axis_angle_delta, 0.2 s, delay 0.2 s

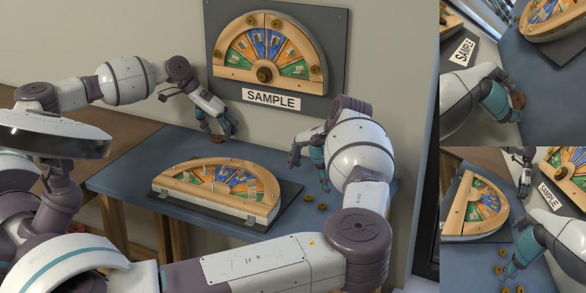R 856 24 930, 0 2 -100, 15 99 2, 119, tips 21 -14 152, 34 130 154, 9 130 155. L 886 483 874, 28 10 -95, -37 93 -2, 58, tips 21 -19 153, 33 -97 155, 9 -97 154. Camera -110 -924 1755, 51 72 -48, 80 -60 -5

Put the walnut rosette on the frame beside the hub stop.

right position: 0.0 0.0 0.0; thumb: 0.0 0.1 0.0; index: 0.0 -0.1 0.0; middle: 0.0 0.0 0.0
left position: -0.1 0.0 -1.2; rotation: -0.43 -0.56 -0.71 0.3; gripper: 5.8; thumb: 0.0 0.0 0.0; index: 0.0 0.0 0.0; middle: 0.0 0.0 0.0
